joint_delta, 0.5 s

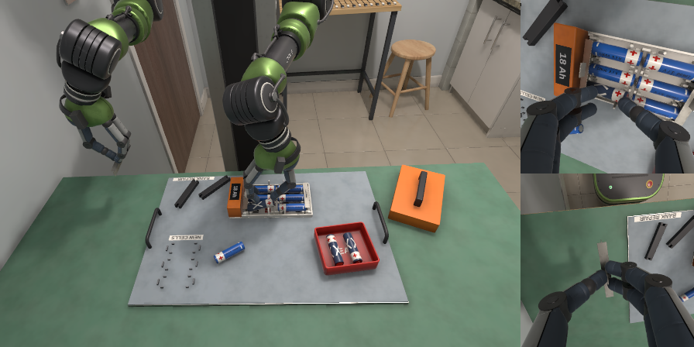R joints -5 -7 106 -35 -100 -91, 414 -241 150, 0 9 -100, -1 100 9, 0, tips 0 -8 145, 12 6 146, -12 7 146. L joints -21 5 79 -22 -95 -63, 465 87 64, 3 -25 -97, -11 96 -26, 24, tips 0 22 146, 12 -20 147, -12 -20 147. Torso joints 820. Base. Camera 923 120 574, -71 -6 -70, -3 100 -6

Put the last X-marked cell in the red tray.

Rt500507497i500494497m500494498 L503492507519474569495t500496499i500499500m500500500 B500500500
